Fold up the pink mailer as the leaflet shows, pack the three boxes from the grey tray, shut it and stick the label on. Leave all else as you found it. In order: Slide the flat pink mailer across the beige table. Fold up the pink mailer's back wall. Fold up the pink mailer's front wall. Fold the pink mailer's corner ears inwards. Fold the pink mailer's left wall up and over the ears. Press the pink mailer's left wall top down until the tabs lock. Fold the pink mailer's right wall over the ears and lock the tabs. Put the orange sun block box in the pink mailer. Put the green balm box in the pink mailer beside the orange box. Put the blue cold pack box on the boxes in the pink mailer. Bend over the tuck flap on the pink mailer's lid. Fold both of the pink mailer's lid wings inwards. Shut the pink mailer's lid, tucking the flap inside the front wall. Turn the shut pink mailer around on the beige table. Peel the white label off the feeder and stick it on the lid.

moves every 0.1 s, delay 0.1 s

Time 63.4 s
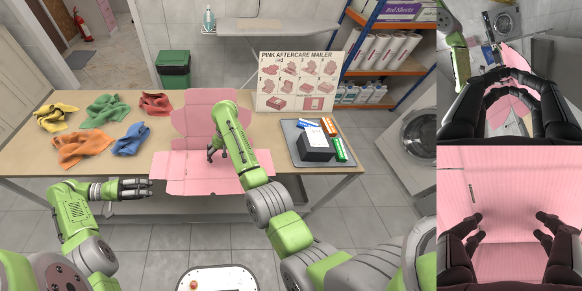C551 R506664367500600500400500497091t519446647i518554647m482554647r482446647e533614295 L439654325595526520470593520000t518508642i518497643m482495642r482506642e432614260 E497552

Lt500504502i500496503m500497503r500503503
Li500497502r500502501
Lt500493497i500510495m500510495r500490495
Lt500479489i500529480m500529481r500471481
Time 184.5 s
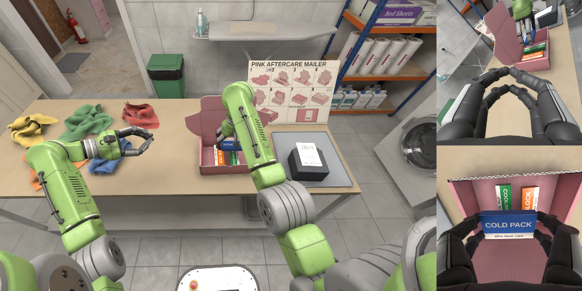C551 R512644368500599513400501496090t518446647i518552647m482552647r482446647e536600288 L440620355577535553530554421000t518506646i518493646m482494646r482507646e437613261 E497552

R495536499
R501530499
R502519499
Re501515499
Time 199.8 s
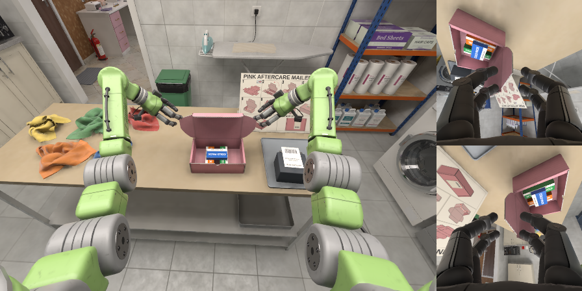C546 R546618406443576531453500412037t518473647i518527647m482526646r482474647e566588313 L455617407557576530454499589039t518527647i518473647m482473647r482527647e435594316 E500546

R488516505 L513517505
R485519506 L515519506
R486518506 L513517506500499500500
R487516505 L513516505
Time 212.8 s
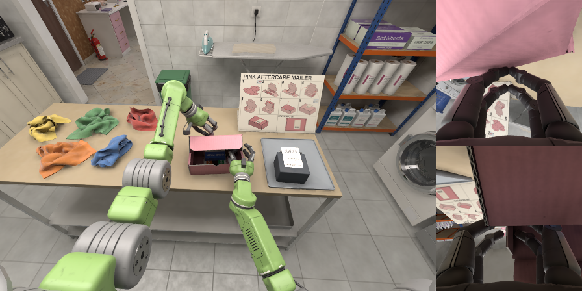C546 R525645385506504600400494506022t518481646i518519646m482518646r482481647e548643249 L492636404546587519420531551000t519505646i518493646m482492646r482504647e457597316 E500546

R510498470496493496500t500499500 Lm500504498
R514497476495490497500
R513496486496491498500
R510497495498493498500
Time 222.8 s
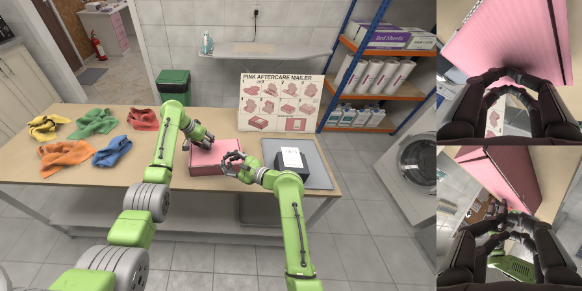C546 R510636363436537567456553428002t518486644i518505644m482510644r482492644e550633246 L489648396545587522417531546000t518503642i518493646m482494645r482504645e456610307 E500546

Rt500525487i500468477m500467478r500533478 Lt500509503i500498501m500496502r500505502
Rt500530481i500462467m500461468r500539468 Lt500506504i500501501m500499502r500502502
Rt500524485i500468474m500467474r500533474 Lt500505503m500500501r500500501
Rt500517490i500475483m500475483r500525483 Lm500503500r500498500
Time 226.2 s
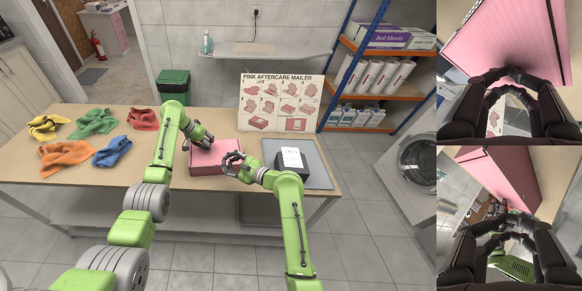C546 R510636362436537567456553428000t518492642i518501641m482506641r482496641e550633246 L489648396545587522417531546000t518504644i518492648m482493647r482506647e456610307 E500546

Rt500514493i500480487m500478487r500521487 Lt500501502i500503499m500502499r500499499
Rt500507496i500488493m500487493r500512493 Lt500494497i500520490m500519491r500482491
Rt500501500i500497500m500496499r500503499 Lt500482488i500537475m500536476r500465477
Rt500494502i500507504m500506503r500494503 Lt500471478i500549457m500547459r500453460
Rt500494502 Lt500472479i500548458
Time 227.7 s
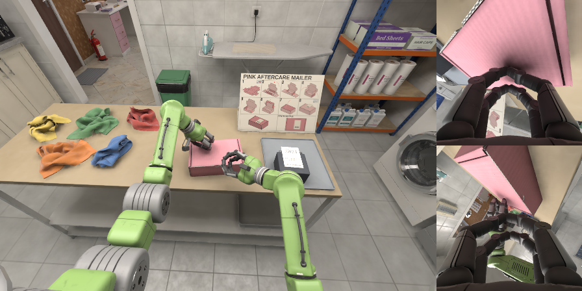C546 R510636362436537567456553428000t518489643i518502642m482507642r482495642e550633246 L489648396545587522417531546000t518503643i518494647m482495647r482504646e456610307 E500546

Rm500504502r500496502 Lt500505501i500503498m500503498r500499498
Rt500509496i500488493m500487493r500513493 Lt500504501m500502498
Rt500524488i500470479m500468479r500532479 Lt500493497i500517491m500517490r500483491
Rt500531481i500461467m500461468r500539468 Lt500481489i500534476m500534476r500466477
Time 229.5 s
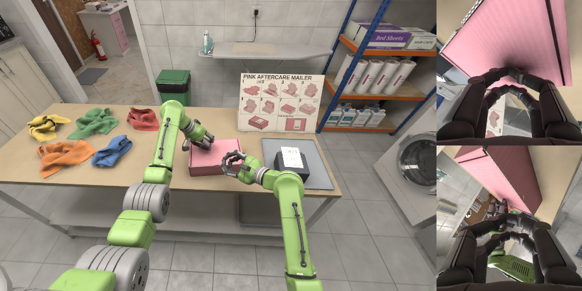C546 R510636362436537567456553428000t518491642i518501642m482506642r482496641e550633246 L489649396545587522417531546000t518506643i518494647m482494646r482506645e456610307 E500546

Rt500497501i500502501m500501501r500499501 Lt500487494i500525485m500525485r500475486
Rt500494502i500507503m500505503r500494503 Lt500476485i500540468m500540469r500460470
Ri500506503 Lt500472481i500544461m500544462r500456463
Rt500506498i500492496m500492496r500508496 Li500544461m500544462
Rt500522489i500471481m500472481r500528481 Li500545461
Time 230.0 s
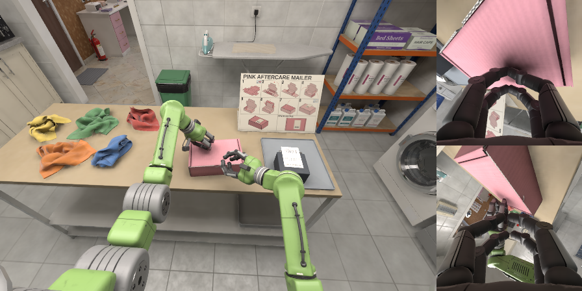C546 R510636362436537567456553428005t518486644i518506644m482510644r482491644e550633246 L489649396545587522417531546000t518503642i518495646m482495645r482504644e456610307 E500546

Rt500531480i500460466m500460467r500539467 Lt500475483m500545462
Rt500524485i500469474m500467475r500532475 Lr500457464
Rt500517490i500476483m500476484r500524484
Rt500510494i500484490m500484491r500516491 Lt501476484i500545462m500544464r500458465
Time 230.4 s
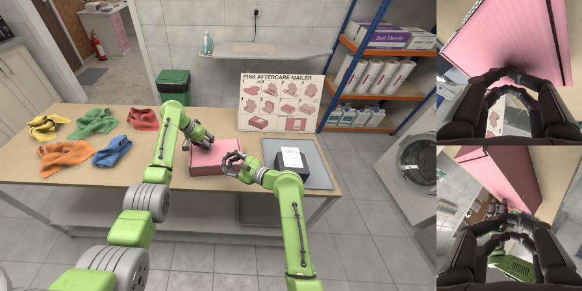C546 R510636362436537567456553428000t518490642i518501642m482506641r482496641e550633246 L489649396545587522417531546000t518502641i518494646m482495645r482504645e456610307 E500546

Rt500503498i500493497m500493497r500507497 Lt501482488i500538471m500537472r500464473
Rt500497501i500503502m500502502r500498502 Lt500488493i500531480m500530481r500472482
Rt500494502i500507503m500505503r500494503 Lt500494497i500522488m500521488r500481489
Lt500501500i500512494m500511494r500490495
Rt500507498i500492496m500490496r500510496 Lt500506502i500502499m500502499r500499499
Rt500522489i500472481m500471482r500529482 Lr500499499
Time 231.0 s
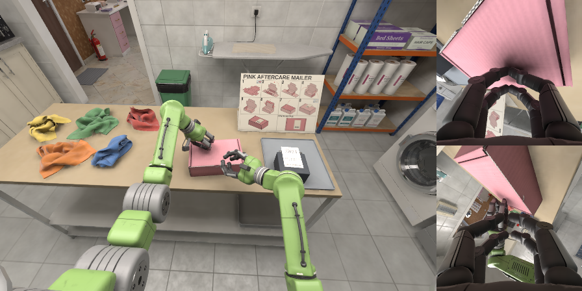C546 R510636362436537567456553428005t518485644i518506644m482510644r482491644e550633246 L489649396545587522417531546000t518505643i518495646m482494646r482505645e456610307 E500546

Rt500531480i500461466m500460467r500540467 Lt500501501i500505498m500506498r500496498
Rt500524485i500469474m500466474r500533474 Lt500487494i500525485m500525485r500476486
Rt500517490i500476484m500474483r500525483 Lt500476485i500539469m500540469r500461470
Rt500510494i500485491m500483490r500517490 Lt500472481i500544461m500544462r500456463
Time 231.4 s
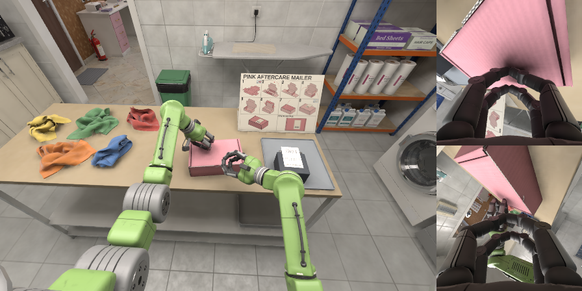C546 R510636362436537567456553428000t518491642i518501641m482506642r482496641e550633246 L489649396545587522417531546000t518505642i518495646m482495645r482505645e456610307 E500546

Rt500503498i500493497m500492496r500508496 Lt500473482
Rt500497501i500503502m500501501r500498501 Lt500474483m500544463r500457464
Rt500494502i500507504m500505502r500494503 Li500545461
Lt500475484
Rt500508497i500490494m500488494r500511494 Lm500545463r500457464
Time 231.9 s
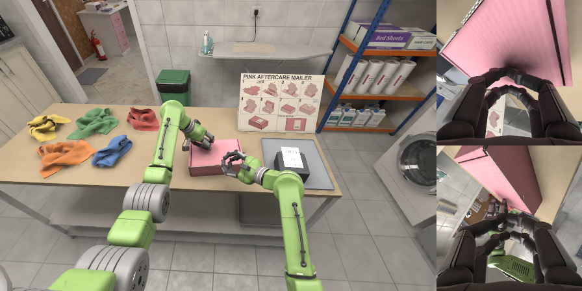C546 R510636362436537567456553428003t518486644i518505644m482509644r482492644e550633246 L489649396545587522417531546000t518501641i518494646m482495645r482504644e456610307 E500546

Rt500523488i500470478m500469480r500531479 Lt500477484i500544463m500543465r500459466
Rt500531481i500461466m500461468r500539467 Lt500482489i500538472m500536474r500465475
Rt500523486i500470476m500468476r500532476 Lt500488493i500530480m500529481r500473482
R502499499498500502500t500519489i500474481m500473481r500527480 L500497499t500493496i500524486m500523486r500479487
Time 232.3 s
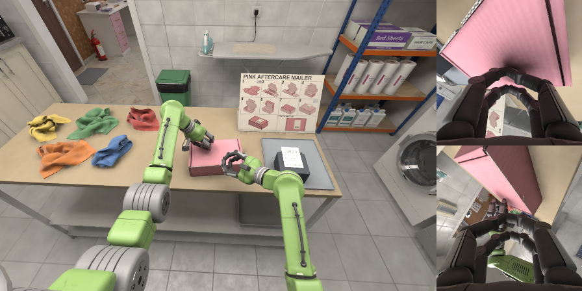C546 R510636362436537567456553428000t518491642i518501641m482505641r482496641e550633246 L489649396545587522417531546000t518502641i518494647m482495645r482504644e456610307 E500546

R511495496488501508500t500509494i500487491m500485490r500514490e501491507 L499486498500501501500t500521507i500493503m500492503r500509504e500500501
R519491494479502513500t500492501i500511502m500508501r500491501 L496475496501504502500t500571503i500436504m500435504r500566504
R522490493474503515500t500481504i500527506m500523505r500476505 L490479491501510505500t500596486i500407486m500409488r500591489
R523491493473503516500t500481504i500527506m500524506r500476506 L484490487501515507500t500572478i500421478m500417475r500584475
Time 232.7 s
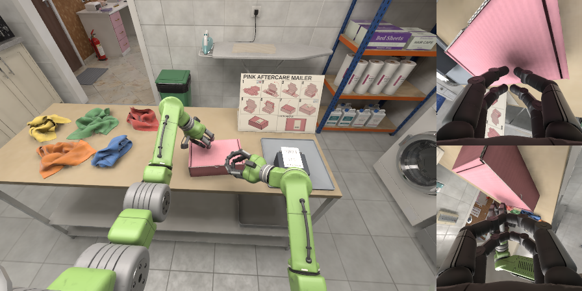C546 R514635361432541561450536421000t518490642i518502641m482506641r482494641e551630248 L488644395544587522418529548035t518530650i518479653m482479652r482521651e456610307 E500546

R523491494473502516500t500489503i500517504m500516504r500484504 L482496486501517508500t500535479i500457475m500455475r500545475
R523491494473502516500t500498501i500505501m500504501r500495501 L482498485500518508500t500510490
R523492495473502516500t500502500m500499500r500501500 L482499485500517508500m500495495r500505495
R523494496473502516500t500503500i500498500m500497500r500502500 L482499485501517508500i500496496m500499499r500501499
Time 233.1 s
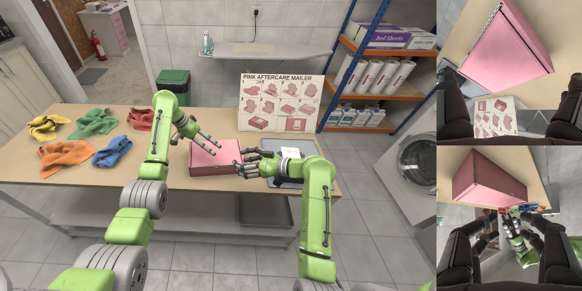C546 R523631358424545547443491418038t518472646i518527647m482528647r482472647e554624256 L481641390538591513429520567126t518604628i518401632m482397629r482602629e454608308 E500546

R524496498474502516500r500503500 L482499485501517508500t500498500
R524497499474503516500t500502500i500498499m500498500 L482498485500518508500i500498498
R523499501473503516500i500498499m500498500r500502500 L482499485500518509500m500501501r500500501
R523500502474502516500t500501500i500498500 L482498485501517509500
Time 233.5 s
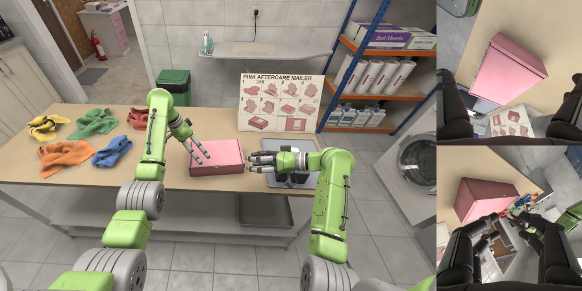C546 R533629357415541533448448432033t518475646i518525647m482525647r482475647e559618265 L473641383530595506446511583126t518602627i518400631m482396628r482603628e453607307 E500546

R524502503474502516500t500501500i500499500r500501500 L482499485501516508500
R524503504474503516500i500499500m500499500r500501500 L482498485500517508500t500499500i500498497m500501500r500498500
R524504505473503516500m500499500r500501500 L482498485500517508500r500499500
R523504505474503516500t500501500 L482499485501517508500i500498497
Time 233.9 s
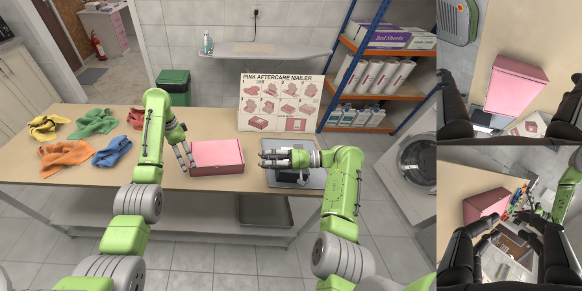C546 R544630359407529521465413466031t518477646i518523647m482524647r482477646e569611278 L464641377518598501471504596126t518601627i518400632m482398629r482602629e452606303 E500546

R523505505474503516500i500499500m500499500r500501500e521493523 L482499484501517508500
R521504504476502514500m500499500e519500520 L482499484500517509500
R513502502486501508500 L482499484500517509500
R504500500495501503500 L484499486500515508500
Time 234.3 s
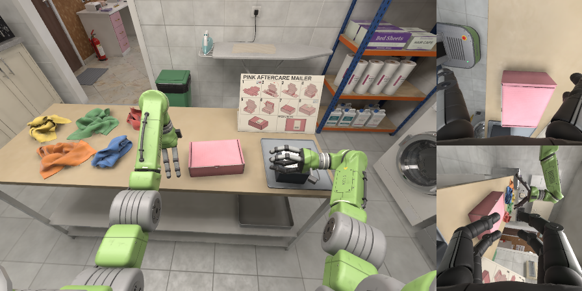C546 R553632361403515516484401498029t518477646i518523647m482523647r482477646e575609285 L457641371507600500492500600126t518600627i518402633m482398629r482602629e452607299 E500546

L489499491500509505500
hold
L499500498
hold
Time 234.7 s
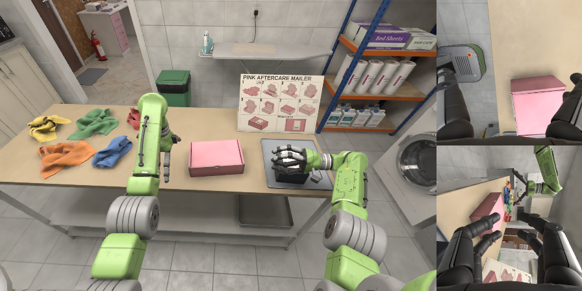C546 R554633361402513516487401503029t518478646i518522647m482522647r482478646e576610286 L452641368500600500507500600126t518600627i518402633m482398629r482602629e452606296 E500546

L500499499
B500499500
B502493502
B506484505
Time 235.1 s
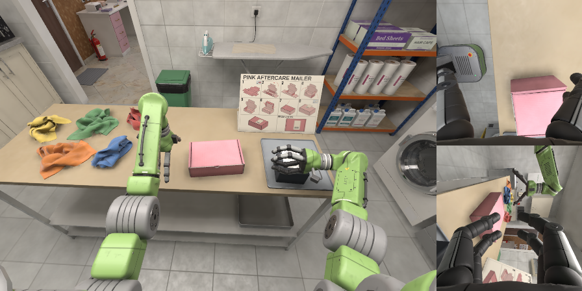C546 R554633361402514516487401503029t518478646i518522647m482522646r482478646e577610286 L452641367500600500507500600126t518600627i518402633m482398629r482602629e453606296 E500546

B511473508
R504502501500500500500 B515462510
B519453513
B522447515
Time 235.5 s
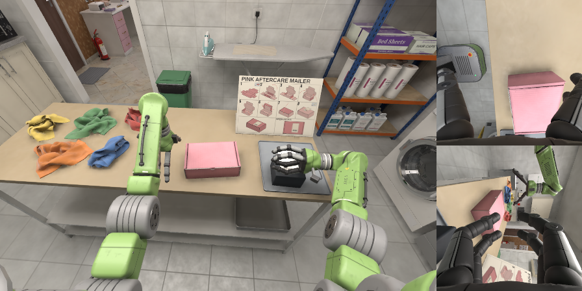C546 R555633362402514517486401502029t518478646i518522647m482522647r482478646e580610288 L453641368500600500507500600126t518600627i518402633m482398629r482602629e456606297 E500546

B523443516
B524440517
B525440518
B524441517
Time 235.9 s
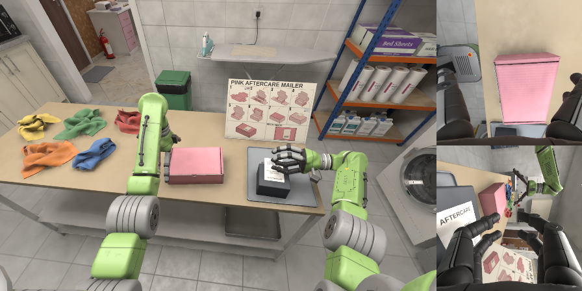C546 R554633361402514516486401502029t518478646i518522647m482522647r482478646e576610286 L452641368500600500507500600126t518600627i518402633m482398629r482602629e452606296 E500546

B522446515
B519452514
B516459512
B512468509
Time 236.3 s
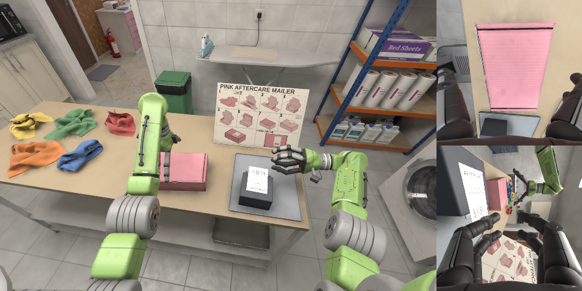C546 R553633361402514516487401503029t518478646i518522647m482522647r482478646e576610286 L452641367499600499507501600126t518600627i518402633m482398629r482602629e452606295 E500546

B509479506
B504491503
hold
hold
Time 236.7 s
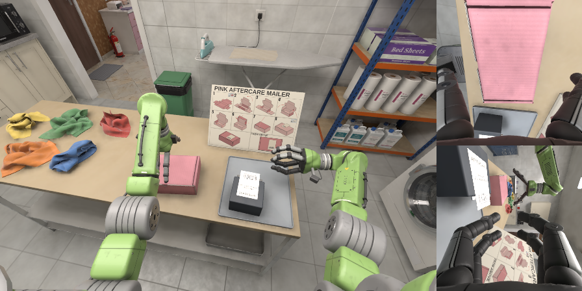C546 R553633361402514516486401502029t518478646i518522647m482522647r482478646e574610285 L451641367499600499506501600126t518600627i518402633m482398629r482602629e450606295 E500546

hold
hold
hold
hold
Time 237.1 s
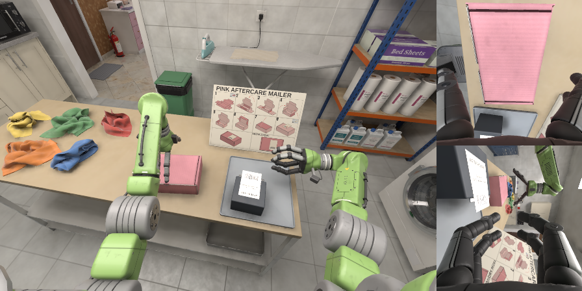C546 R554633361402514516486401502029t518478646i518522647m482522647r482478646e576610286 L452641368500600500507500600126t518600627i518402633m482398629r482602629e452606296 E500546

hold
R498498498
hold
hold
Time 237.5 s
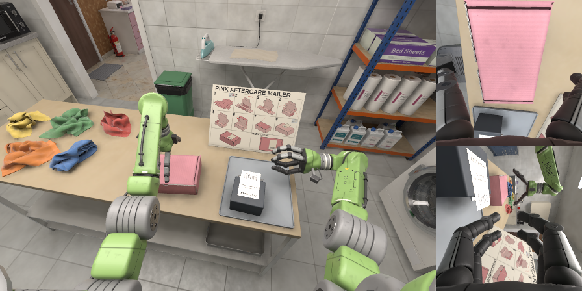C546 R554633361402514516486401502029t518478646i518522647m482522646r482478646e576610285 L452641367500600500507500600126t518600627i518402633m482398629r482602629e452606295 E500546

L497514498
L494528498501499500500e497519496
L495531498e498516493
L497525499
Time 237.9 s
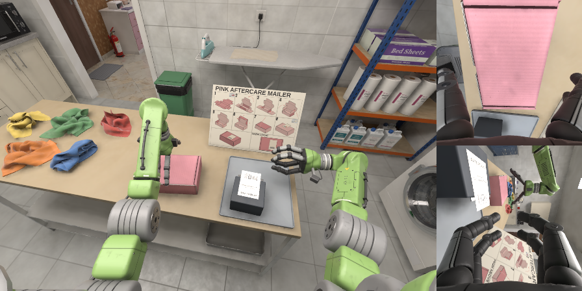C546 R554633361402514516486401502029t518478646i518522647m482522647r482478646e576610285 L451649367500600500506500600126t518600627i518402633m482398629r482602629e451611294 E500546

L499522499
L500520499
L500512499
hold
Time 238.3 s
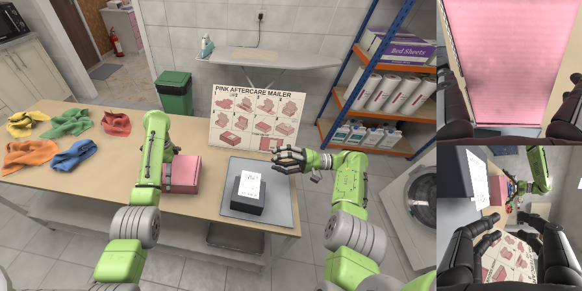C546 R554632361402514516486401502029t518478646i518522647m482522647r482478646e576610285 L451657367500600500506500600126t518600627i518402633m482398629r482602629e451615293 E500546

hold
L499500498
Lt500497503i500499498m500503502r500497502
Lt500491508i500506502m500510506r500490506
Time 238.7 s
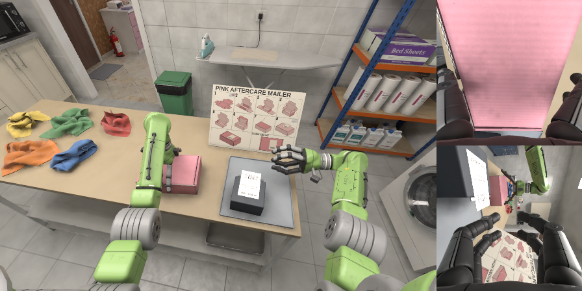C546 R554633361402514516486401502029t518478646i518522647m482522647r482478646e576610285 L451658367500600500506500600126t518600627i518402633m482398629r482602629e451616292 E500546

L500499499t500488510i500509503m500513508r500487508
Lt500488509i500507502m500513508r500487508
Lt500488509i500505502m500511508r500488508
Lt500489507i500508505m500511507r500488508
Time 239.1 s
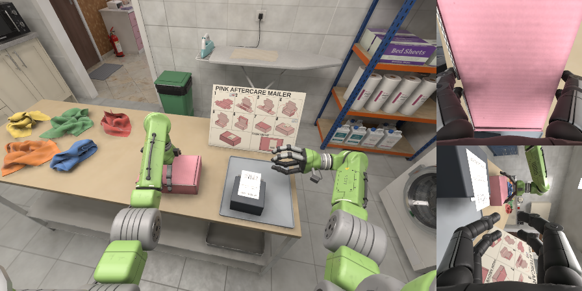C546 R554633361402514516486401502029t518478646i518522647m482522647r482478646e576610285 L451658367500600500506500600126t518589637i518411637m482411637r482590636e451616292 E500546

Lt500501499i500503502m500501501r500499501
Lt500498500i500507503m500510504r500494502
Lt500492503i500515506m500518507r500485505
Lt500487505i500519508m500522508r500480508
Li500517507
Lr500481508
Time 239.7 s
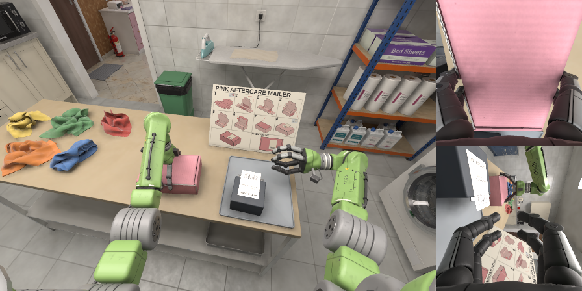C546 R554633361402514516486401502029t518478646i518522647m482522647r482478646e576610286 L451658367500600500506500600126t518583640i518415639m482416640r482584639e451616293 E500546

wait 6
L499500499500499500500
L500500499500494500500
L500500499500487500500
L500500499500480500500
L499500499500474500500
